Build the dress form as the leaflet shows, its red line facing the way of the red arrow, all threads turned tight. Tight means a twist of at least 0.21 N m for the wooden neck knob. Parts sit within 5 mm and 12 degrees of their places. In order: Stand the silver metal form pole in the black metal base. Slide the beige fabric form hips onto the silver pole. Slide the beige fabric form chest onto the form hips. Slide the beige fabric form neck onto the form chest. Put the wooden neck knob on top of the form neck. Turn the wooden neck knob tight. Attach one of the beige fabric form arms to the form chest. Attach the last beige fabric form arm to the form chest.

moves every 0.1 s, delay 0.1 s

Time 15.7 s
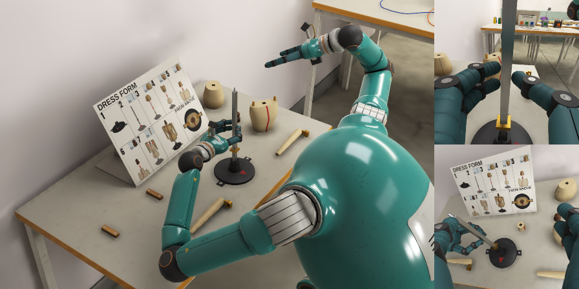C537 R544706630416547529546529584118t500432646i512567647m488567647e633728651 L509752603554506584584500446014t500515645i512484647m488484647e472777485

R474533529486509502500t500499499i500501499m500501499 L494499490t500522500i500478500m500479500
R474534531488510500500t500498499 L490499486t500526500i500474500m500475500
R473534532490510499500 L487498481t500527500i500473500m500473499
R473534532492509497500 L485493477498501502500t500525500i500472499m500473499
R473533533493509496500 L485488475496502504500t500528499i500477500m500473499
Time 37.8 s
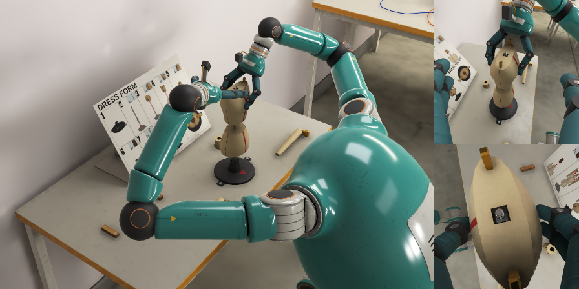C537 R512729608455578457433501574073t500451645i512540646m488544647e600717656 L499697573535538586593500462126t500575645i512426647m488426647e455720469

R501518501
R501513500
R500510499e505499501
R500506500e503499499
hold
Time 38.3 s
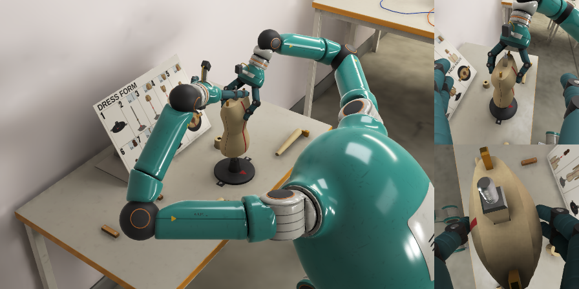C537 R512737608455578457433501574073t500451645i512540646m488544647e603719656 L499697573535538586593500462126t500575645i512426647m488426647e455720469

hold
hold
R501500501t500514500i500489499m500489500
R502498502t500501500i500499500m500500501
R502496502t500499500i500501500m500501500
R502494502t500498500i500503500m500502500
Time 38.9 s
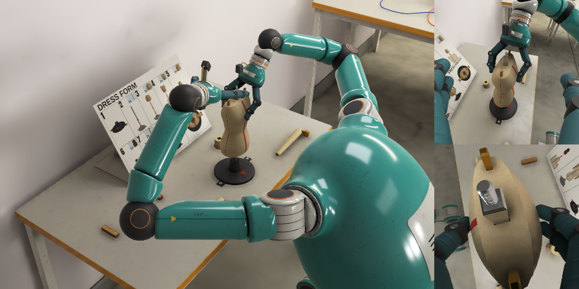C537 R513737609455579457433502574076t500450646i512541647m488546647e604719656 L499697573535538586593500462126t500575645i512426647m488426647e455720469

R503490503t500497500i500504500m500503500
R505486505t500493500i500512500m500508500
R509478509t500486500i500519500m500515500
R512471511t500490500i500519500m500515499
R512471511t500492499
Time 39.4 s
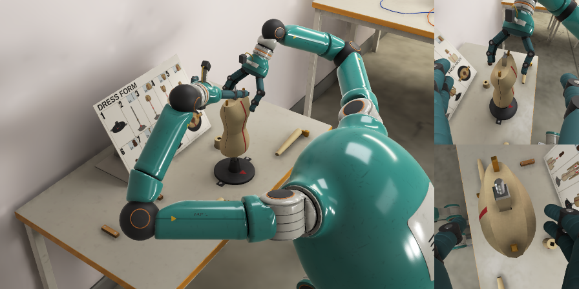C537 R516728612455578458433501574100t500439646i512556647m488557647e605717656 L499697573535538586593500462126t500575645i512426647m488426647e455720469

R509477509t500497500
R505487505m500502500
hold
hold
hold
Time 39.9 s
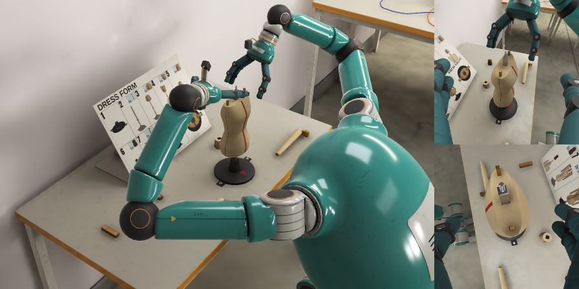C537 R519720615455578457433501574113t500435646i512564647m488564647e607713655 L499697573535538586593500462126t500575645i512426647m488426647e455720469

hold
hold
R503501506503497499500t500505500i500496500m500496500
R506504513506494498500t500513500i500489500m500488500
R506517521507492497500i500489500m500488500
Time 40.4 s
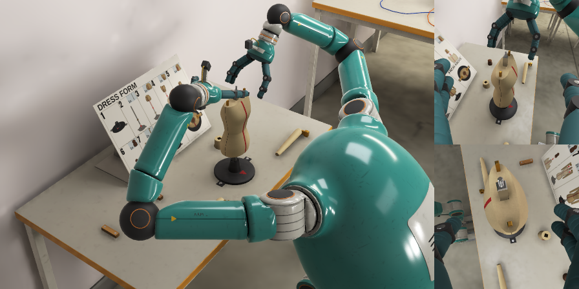C537 R520721617457580459430500572107t500437646i512562647m488562647e607713655 L499697573535538586593500462126t500575645i512426647m488426647e455720469

R504531527507491496500i500489500m500488500e505504500
R499539529505492496500t500504500i500489500m500488500e502508501 L500500500
R494542528504494497500t500504500i500489500m500490500
R490544526503494498500t500505500i500496500m500495500
R488544525502495499500t500508500i500496500m500497500
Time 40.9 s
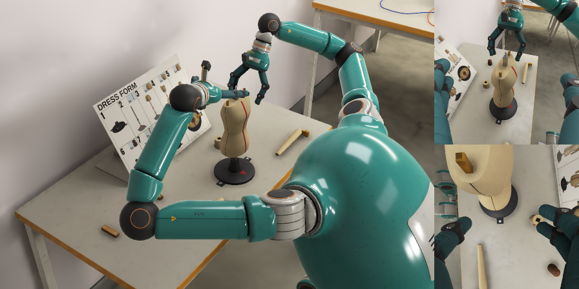C537 R520739631468587462421498561078t500449646i512545647m488544647e607717656 L499697573535538586593500462126t500575645i512426647m488426647e455720469

R485543524501496499500t500499500m500497500
R483542523500496500500t500507500i500490499m500490499
R481543522500496500500t500503500i500499500m500499500
R479543521499496500500t500504499m500502500
R478540517498497501500
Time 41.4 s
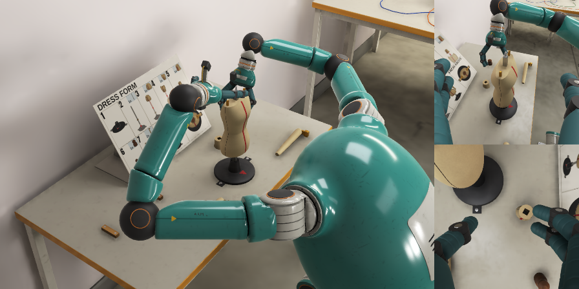C537 R511763644472587459416499554065t500456646i512539647m488538646e600729657 L499697573534538586593500463126t500575645i512426647m488426647e455720469

R479539513497497501500
R484533508498498501500
R489524502498499501500
R495512500
hold
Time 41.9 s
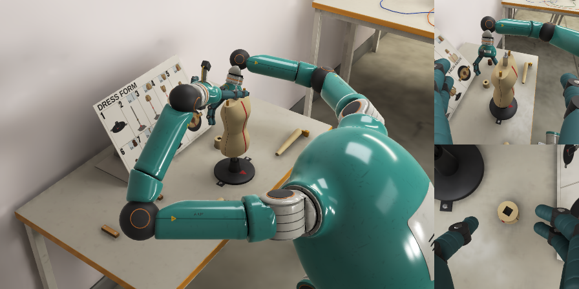C537 R503780649473584453414500550067t500457645i512542647m488541646e589740655 L499697573534538586593500462126t500575645i512426647m488426647e455720469

R500500500
hold
R499501500t500504500i500496499m500496500
R498509497t500505500i500495500m500495500
R497518494t500505500i500495500m500495500
R497522493t500505500i500495500m500495500e499507499
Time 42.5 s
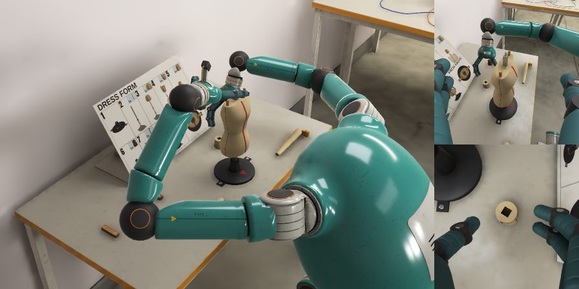C537 R502782648473584454414500551062t500460645i512539646m488539646e589741654 L499697573535538586593500462126t500575645i512426647m488426647e455720469

R496522493t500505500i500495500m500495500
R496518493t500505500i500495500m500495500
R497514494t500504500i500495500m500495500
R499508497t500504500i500495500m500495500
Rt500504500i500495500m500495500
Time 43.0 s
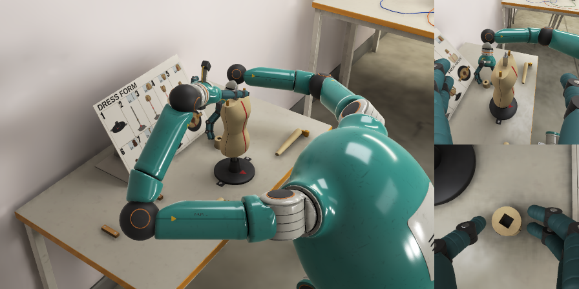C537 R500792645473584454414500551048t500467645i512532647m488532647e588745653 L499697573535538586593500462126t500575645i512426647m488426647e455720469

Rt500504500i500495500m500495500
Rt500504500i500495500m500495500
Rt500504500i500495500m500495500
Rt500504500i500495500m500495500
Rt500504500i500495500m500495500
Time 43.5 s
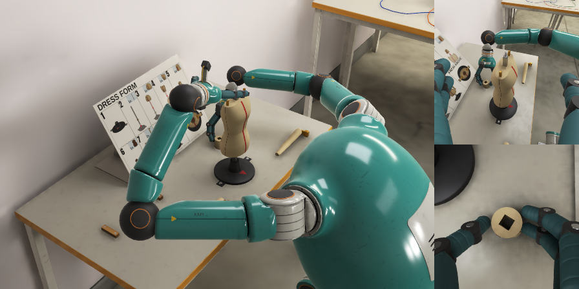C537 R500793645473584454414500551035t500473645i512525647m488525647e588746653 L499697573535538586593500462126t500575645i512426647m488426647e455720469

Rt500501500i500495500m500499500
Rt500499500i500495500
Rt500501500i500499500m500499500
Rt500510497i500494498m500492498
Rt500518494i500490496m500487496
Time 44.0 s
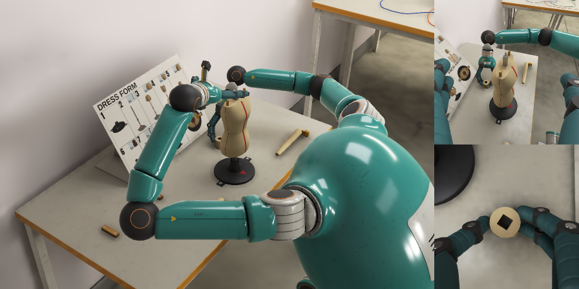C537 R500793645473584454414500551031t500473645i512520647m488523647e588746653 L499697573535538586593500462126t500575645i512426647m488426647e455720469

R500498500i500489496
R500488500t500516495i500488496m500487496
R500475500500501500500t500516495
R500463500500506500500t500517494m500486495
R501455500500512500500i500487495
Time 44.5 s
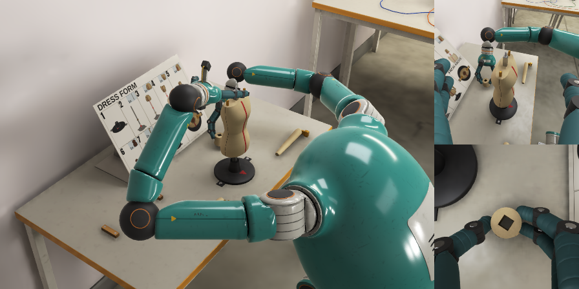C537 R500788645473584454414500551027t500476645i512519646m488521647e588743654 L499697573535538586593500462126t500575645i512426647m488426647e455720469

R502451498500514500500m500485495
R503449496500514500500t500518494
R503449494500513500500t500518493i500487495
R504450492500513499500t500519493m500484495
R505450490500513499500i500486495
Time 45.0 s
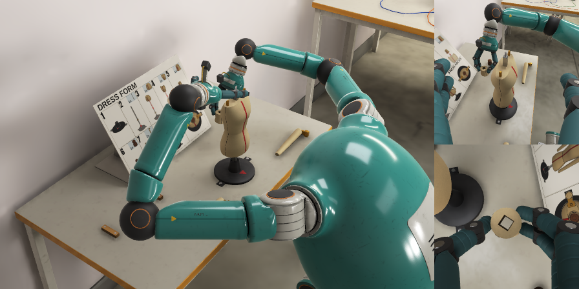C537 R501759643461584463430500572027t500476645i512519646m488521646e595729656 L499697573535538586593500462126t500575645i512426647m488426647e455720469

R505451489500512500500t500520493
R505452486500512500500m500483494e505475500
R506451484500513500500 Le500499498
R507452481499513500500t500521492i500485494e498479498
R507453479500513500500i500484494m500482494e494480497
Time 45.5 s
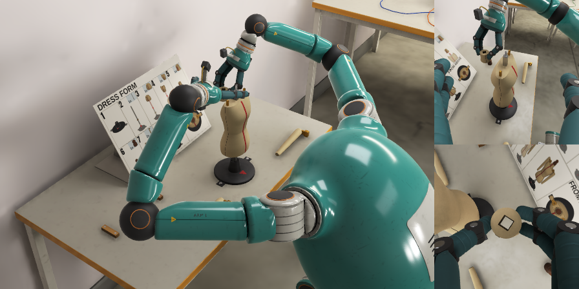C537 R504735636455585472447500585026t500476645i512519646m488521646e597718656 L499697573535539586593500462126t500575645i512426647m488426647e455721469

R507457477500514499500t500522491m500482493
R508455475500514500500
R509458471500515500500
R510462468500516500500
R510467466500516500500
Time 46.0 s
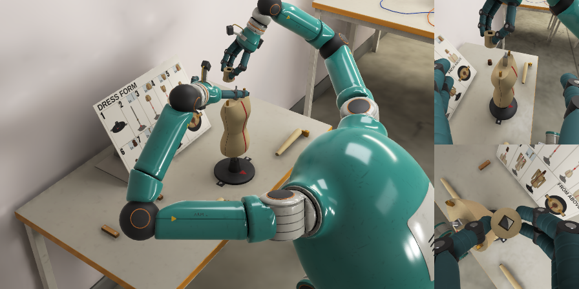C537 R508710623449584485471500596026t500477645i512519646m488521646e592706654 L499697573535538586593500462126t500575645i512426647m488426647e455720469

R510475467500517500500
R508490474500516500500
R505505483500512500500
R503515492499507500500
R501518498
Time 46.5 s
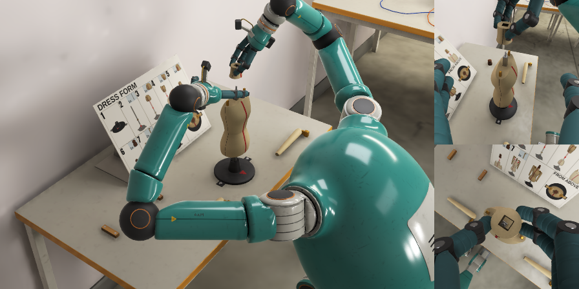C537 R513701608446584500499500600026t500477645i512519646m488521646e586697650 L499697573535538586593500462126t500575645i512426647m488426647e455720469

R500513500
hold
hold
hold
R500505500500500498500
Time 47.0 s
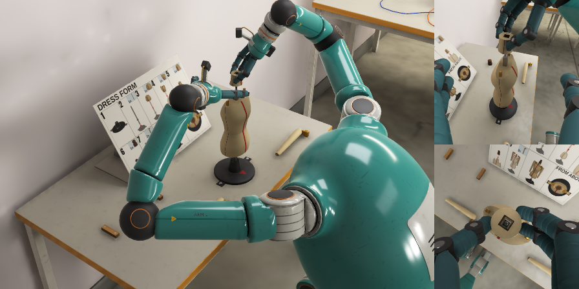C537 R513706608446584500501501600026t500477645i512519646m488521646e587699651 L499697573535538586593500462126t500575645i512426647m488426647e455720469

R499511500500499497500
R499513500
R500511500500500499500
R500510500
R500510500
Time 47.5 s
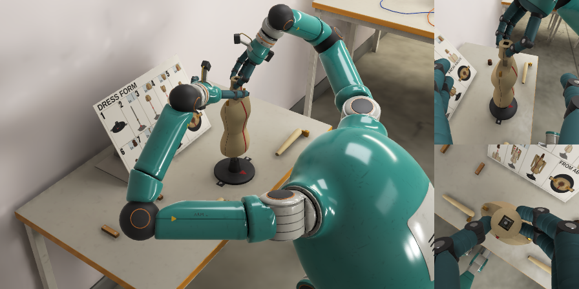C537 R513711608449586500501500600026t500477645i512519646m488521646e587701652 L499697573535538586593500462126t500575645i512426647m488426647e455720469

R500510500
R500510500
R500512500
R500513500e506503502
R500513500e507502502
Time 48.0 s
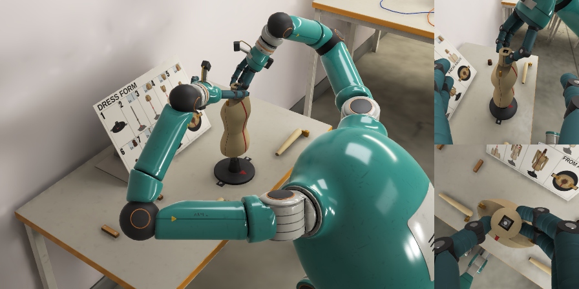C537 R513717608449586500501500600026t500477645i512519646m488521646e588703653 L499697573535538586593500462126t500575645i512426647m488426647e455720469

R500511500
R500506500
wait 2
R501501500t500516494i500488495m500486495
R501499500t500506499i500496499m500495499
R502497500t500499500i500501500m500501500
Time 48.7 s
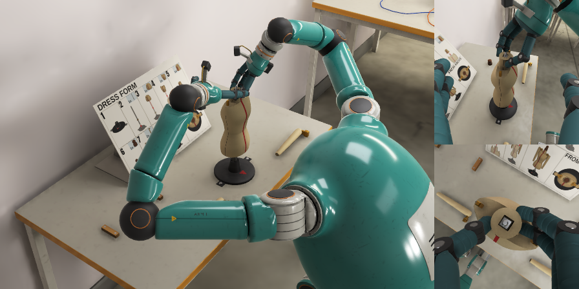C537 R513720608449586500501500600026t500477645i512519646m488521646e591704653 L499697573535538586593500462126t500575645i512426647m488426647e455720469

R502495500t500498500i500502500m500502500
R502494500t500497500i500503500m500503500
R503492500t500497500i500504500m500504500
R506486500t500488500i500514500m500512500
R508480500i500515500m500513500
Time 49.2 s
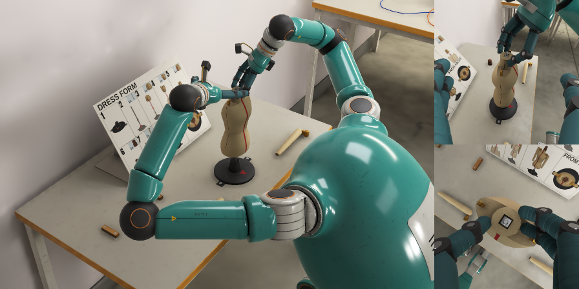C537 R514718608449586500501500600034t500473645i512523646m488525647e591703653 L499697573535538586593500462126t500575645i512426647m488426647e455720469

R509478500t500491500i500512500
R508481500
R505489500
hold
Rm500501500
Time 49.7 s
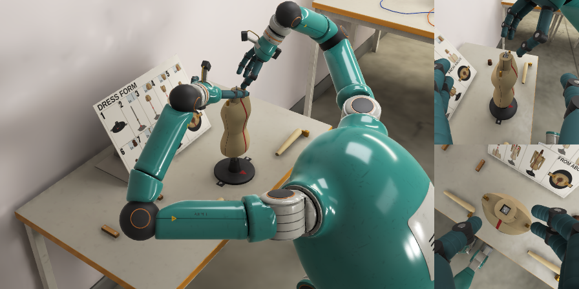C537 R518708608449586500501500600059t500461645i512537646m488537647e591699652 L499697573535538586593500462126t500575645i512426647m488426647e455720469

hold
hold
hold
hold
R500495500 L500496500
R500488500501500501500e493496499 L501488500e500495506
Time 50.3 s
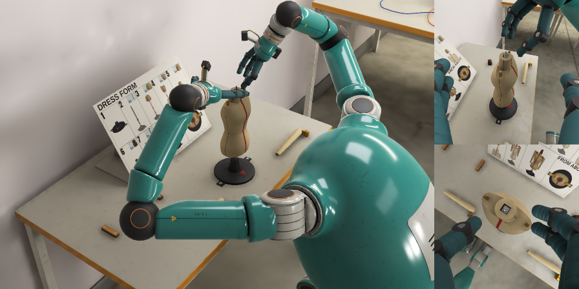C537 R518708608449586500501500600060t500461645i512538646m488538647e591699652 L499697573535538586593500462126t500575645i512426647m488426647e455720469

R501481499e491492499 L501481499e501491509
R501475499e491486498 L501475499e502486508
R501475499e495482497 L501475500500500501500e503482505
R500476500e498481497 L501477500e503480502
R500480500e500483498 L501480500e503483501
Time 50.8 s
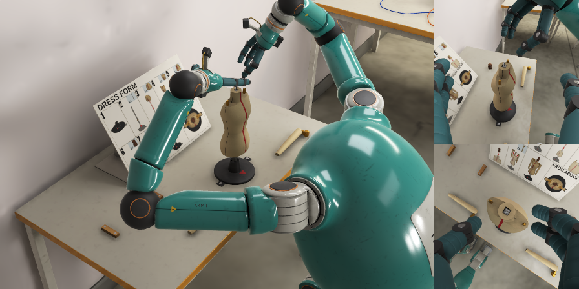C537 R518697607448585501501500600060t500461645i512538646m488538647e587693651 L499686573534539586593501462126t500575645i512426647m488426647e456713472

R500481500e501482498 L501480499e504483500
R501478499501500501500e503479497 L500478499501499500500e505480498
R501477499e503478496 L500477500e505479498
R500479499e504480496 L501479500e505480499
R500483500e504482497 L500483500e506483498
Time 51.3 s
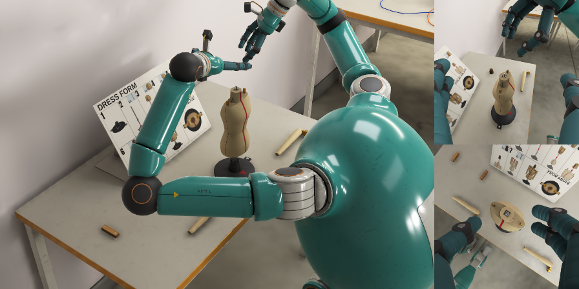C537 R519685607447585501501499600060t500461645i512538646m488538647e588682649 L500674573534538586593502463126t500575645i512426647m488426647e458703472

R500482500e505481496 L500482500e507482498
R499481500e506480495 L499481500e508480497
R498488501499500499500e507484495 L498488501499500500500e509485496
R498496502e507490496 L497496502499500499500e508492496
R498502502499500499500 L497502503
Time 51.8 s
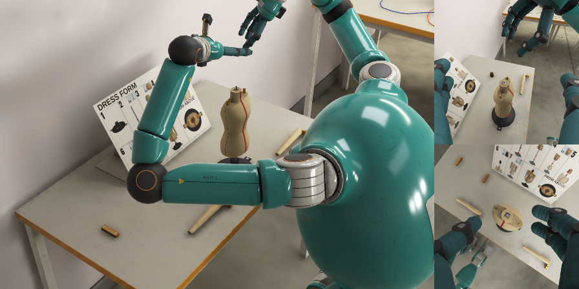C537 R519676607448585501501499600060t500461645i512538646m488538647e591672647 L500664573534538586593501463126t500575645i512426647m488426647e462693471

L498506502499500499500
hold
hold
hold
B500498500
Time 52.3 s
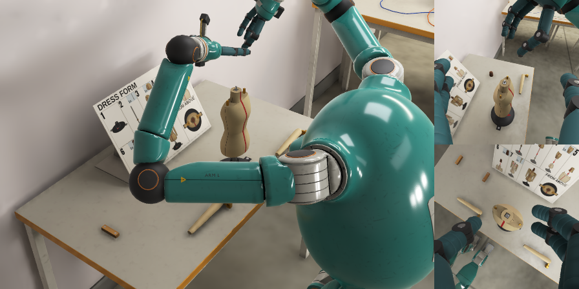C537 R518677608449586500501500600060t500461645i512538646m488538647e592672647 L499665573534539586593500463126t500575645i512426647m488426647e463693470

B501492500
B503484500
B504476500
B504473500
B504474500
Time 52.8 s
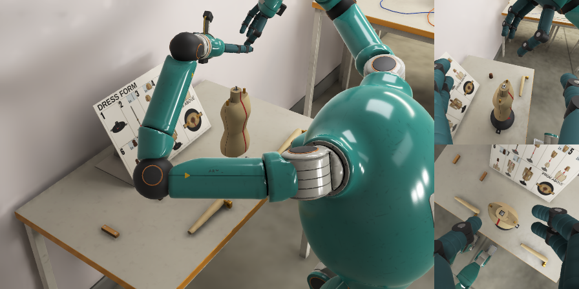C537 R520676613449586501501500600060t500461645i512538646m488538647e594672652 L501665578534539586593500463126t500575645i512426647m488426647e465693476

B503479500
B502487500
hold
hold
hold
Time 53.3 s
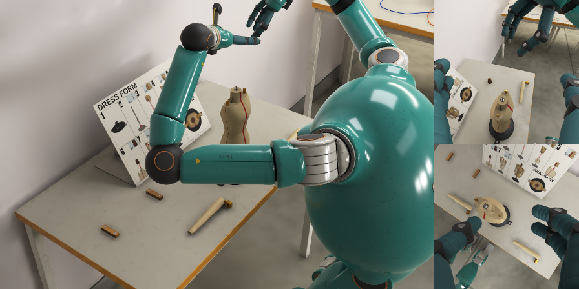C537 R525677623449586500501500600060t500461645i512538646m488538647e599672661 L506665588534539586593500463126t500575645i512426647m488426647e469693485

hold
hold
R500500501
hold
hold
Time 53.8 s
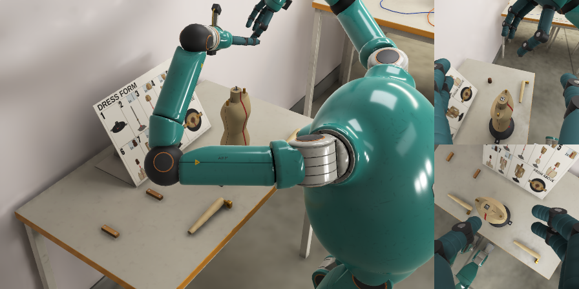C537 R525676622449586500501500600060t500461645i512538646m488538647e598672661 L505665587534539586593500463126t500575645i512426647m488426647e469693484

hold
hold
R500502502501499496500t500499500i500501500m500501500e499494498
R499505505502497491500e500488497
R497511512502496488500e499486496
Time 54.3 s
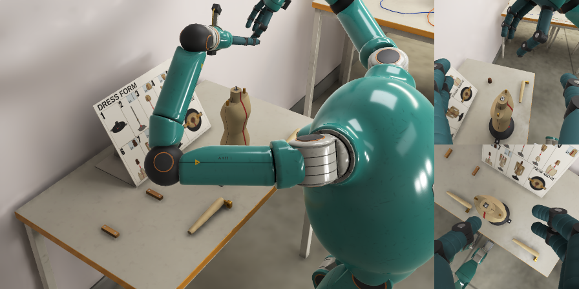C537 R525677622452588501500499600060t500461645i512538646m488538646e598671660 L506665587534539586593500463126t500575645i512426647m488426647e469693484

R496519520502495485500i500501500e501488497
R496526527502493484500e499494498
R495532530502492485500e499497499
R495539532501492486500e496506501
R495539533500492488500e493513502
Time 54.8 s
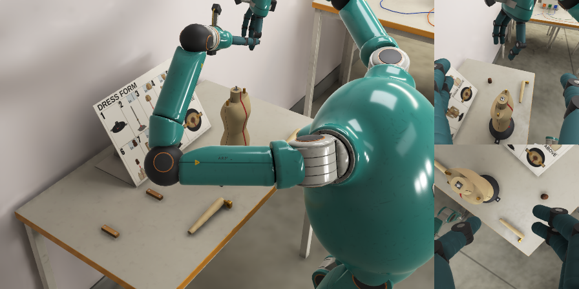C537 R523691635478598500487497599061t500460645i512539646m488539646e598666659 L505665587534539586593500463126t500575645i512426647m488426647e469693484

R495540532500492489500 L500499500
R495542531500492490500
R495543530500491492500
R495543529500491493500
R496543528500491494500
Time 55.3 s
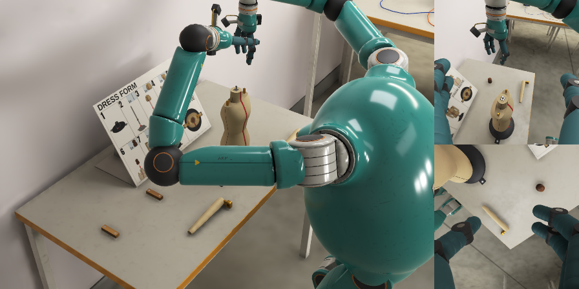C537 R520714652497600497471502596061t500460645i512539646m488539646e593675660 L505665587534539586593500463126t500575645i512426647m488426647e469693484

R496544527500491495500
R495544526500490497500
R495545525500490497500
R496545524499490498500
R496546523499489499500
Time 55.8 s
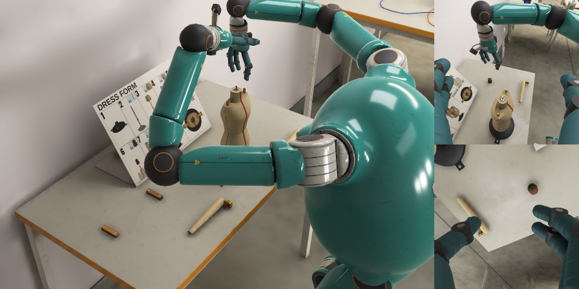C537 R518738666506600497455506589061t500460645i512539646m488539646e588686660 L505665587534539586593500463126t500575645i512426647m488426647e469693484

R496547522500488500500
R496547521500488501500
R496547520500488502500
R496547518501487502500
R497546515501486504500
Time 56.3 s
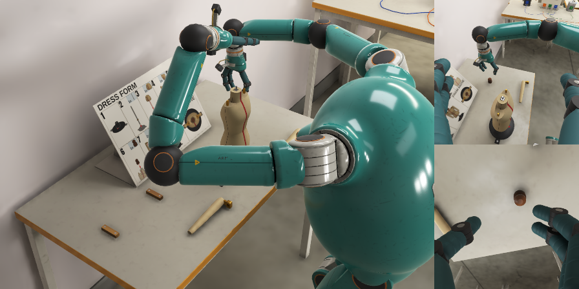C537 R516764678507600497436506577061t500460645i512539646m488539646e584698658 L505665587534539586593500463126t500575645i512426647m488426647e469693484

R498542513501486505500
R499532508501489504500
R499521504501492504500
R500510502501495503500
hold
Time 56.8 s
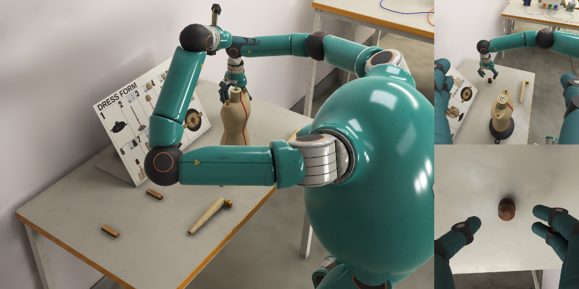C537 R516782683500600500422500562061t500460645i512539646m488539646e582708656 L505665587534539586593500463126t500575645i512426647m488426647e469693484

hold
R501510501t500504500i500496500m500496500
R502521502t500505500i500495500m500495500
R502527501t500505500i500495500m500495500
R501524501t500505500i500495500m500495500
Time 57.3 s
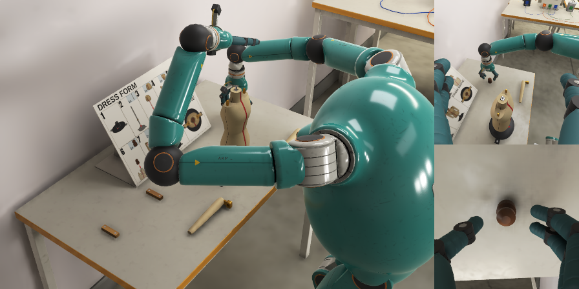C537 R516788684500600500421500562054t500464645i512535646m488535647e582710655 L505665587534539586593500463126t500575645i512426647m488426647e469693484

R501521501t500505500i500495500m500495500
R501516500t500505500i500495500m500495500
R500509500t500505500i500495500m500495500
Rt500505500i500495500m500495500
Rt500505500i500495500m500495500
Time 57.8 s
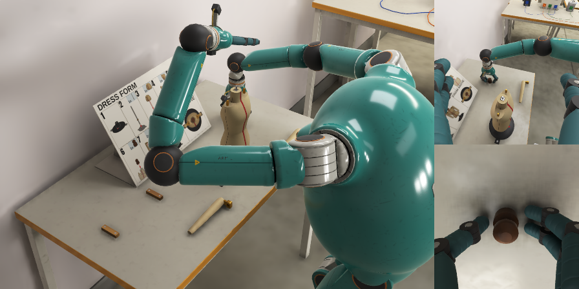C537 R516796684500600500421500562040t500471645i512528646m488529647e580715652 L505665587534539586593500463126t500575645i512426647m488426647e469693484

Rt500505500i500495500m500495500
Rt500505500i500495500m500495500
Rt500505500i500495500m500495500
Rt500505500i500495500m500495500
Rt500504500i500495500m500495500
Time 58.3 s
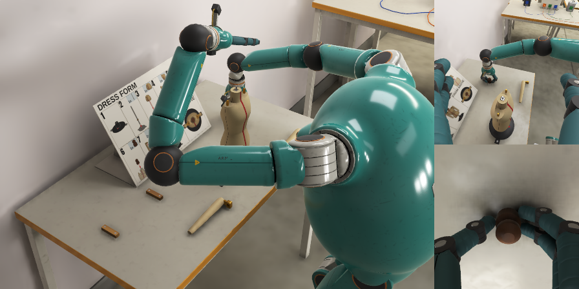C537 R516796684500600500421500562026t500479645i512521646m488522646e580715652 L505665587534539586593500463126t500575645i512426647m488426647e469693484

Rt500499500i500495500m500499500
Rt500505498i500497499m500496499
Rt500514495i500491497m500490497
Rt500523490i500486494m500484494
Rt500517493i500489495m500487495
Rt500514494i500489496
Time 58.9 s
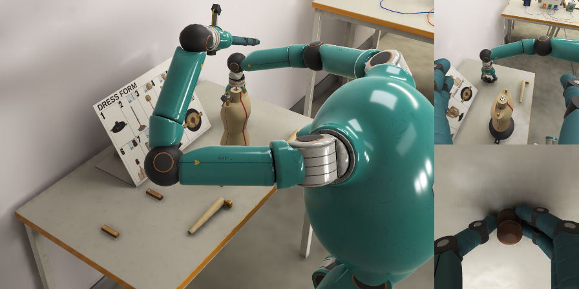C537 R517796684500600500421500562020t500482645i512518646m488521646e580715652 L505665587534539586593500463126t500575645i512426647m488426647e469693484

R500498500
R500488500i500490497m500487496
R500474499500499500500
R500463492500494500500
R499457483500489500500
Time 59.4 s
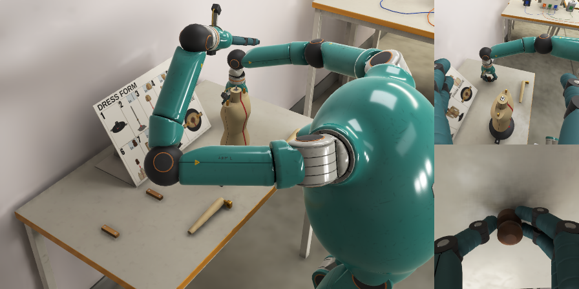C537 R517791684500600500421500561020t500482645i512518646m488521646e582712654 L505665587534539586593500463126t500575645i512426647m488426647e469693484

R499455476499488500500
R498455473499489500500t500515494i500489496m500486495
R498458471500489499500t500517492i500487495m500484494
R498457469500489499500t500519492i500485495m500482494
R498458468499490500500t500520491i500485494m500481493
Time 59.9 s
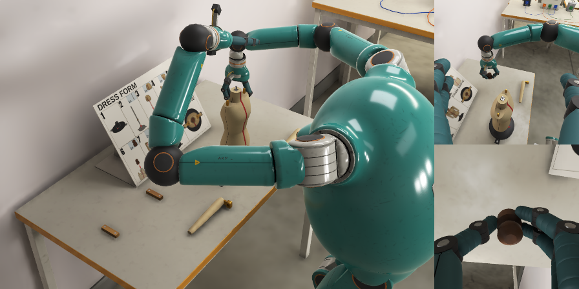C537 R516767671500600500410499543020t500482644i512518646m488521646e589700659 L505665587534539586593500463126t500575645i512426647m488426647e469693484

R498459468499491500500
R498460468500491500500
R498460468500491499500
R498459466500490499500t500515494i500489496m500486495
R497460465499490500500t500513495i500490497m500487496e491479496
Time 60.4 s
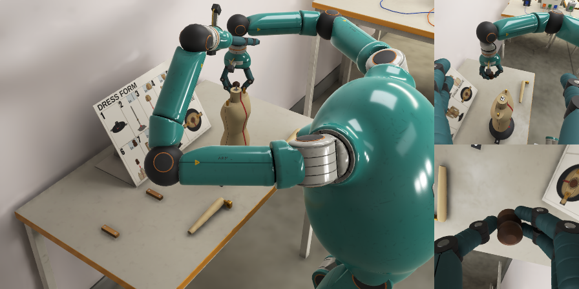C537 R515745654500600501404499527020t500482644i512517646m488521646e589690660 L505665587534539586593500463126t500575645i512426647m488426647e469693484

R497461466499491500500
R498461466500491500500
R498461465500490500500
R498461464500490499500
R497463464500490499500e484476488
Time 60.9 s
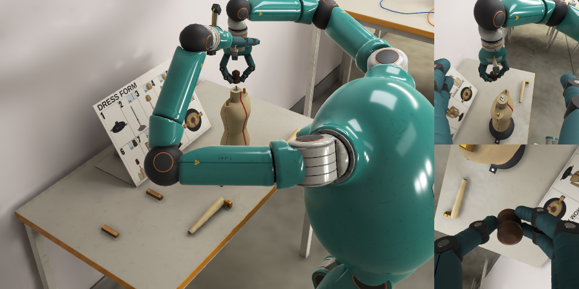C537 R513723634499600500400499508020t500482645i512518646m488521646e583680657 L505665587534539586593500463126t500575645i512426647m488426647e469693484

R497464463500489500500e485471486
R498465461499488500500e485472484
R498469461499487499500e485472482
R498483468500487500500e488481486
R498499478500488500500e491495492
